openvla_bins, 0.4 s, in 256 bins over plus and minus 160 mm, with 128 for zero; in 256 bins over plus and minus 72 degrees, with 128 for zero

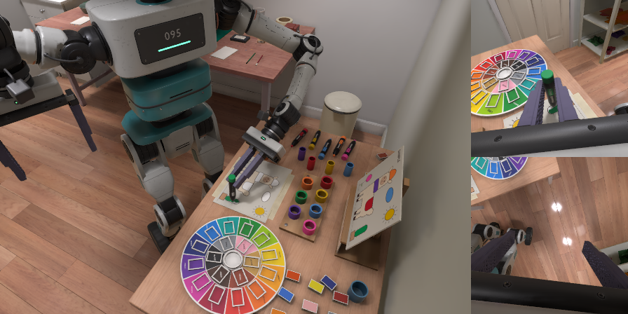R -368 2 615, 2 72 70, -81 42 -41, 128. L -4 72 881, -63 78 -6, -68 -50 54, 19. Base. Camera 759, -2 -72 -70

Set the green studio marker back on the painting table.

128 128 128 128 128 128 255 140 129 128 128 128 128 1 128 128 128
